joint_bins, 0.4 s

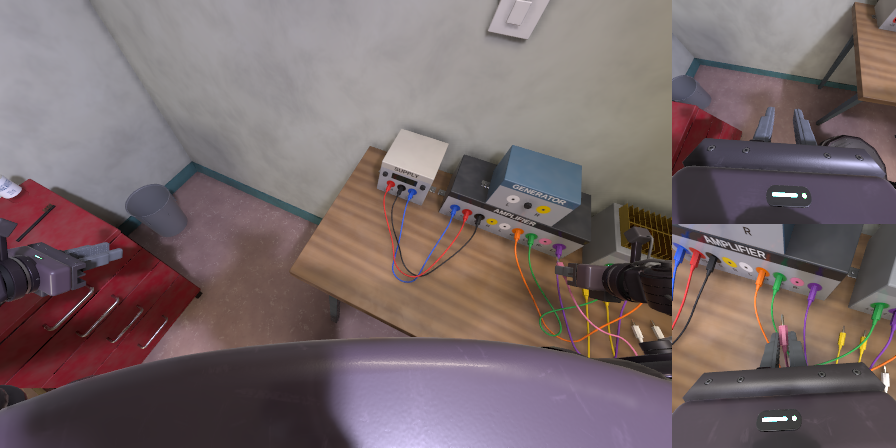R joints 0 118 -68 112 9 -2 108, 321 -558 894, 49 -7 -87, -14 -99 0, 12. L joints 43 119 -84 119 -4 19 75, 383 454 987, 65 -31 -70, -43 -90 1, 27. Torso joints 780. Base. Camera 121 -4 1477, 53 -3 -85, -6 -100 0

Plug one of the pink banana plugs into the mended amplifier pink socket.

133 95 162 113 74 91 173 0 128 128 128 128 128 128 128 62 128 128 128 128
